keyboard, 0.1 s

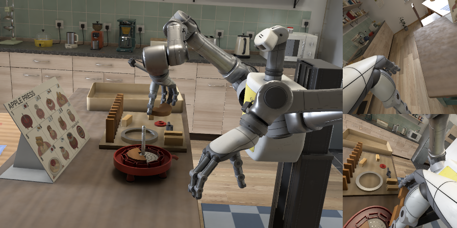R -28 391 1293, -14 98 12, 50 -3 86, 101, tips 8 -13 132, 24 100 135, 6 109 134, -11 121 127. L 131 414 770, 0 100 0, 92 0 38, 104, tips 9 10 133, 25 -112 135, 6 -113 135, -11 -113 131. Camera 625, 2 31 95, 100 -6 0

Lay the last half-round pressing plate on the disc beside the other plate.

R> a5 f4 s8 q6 x15
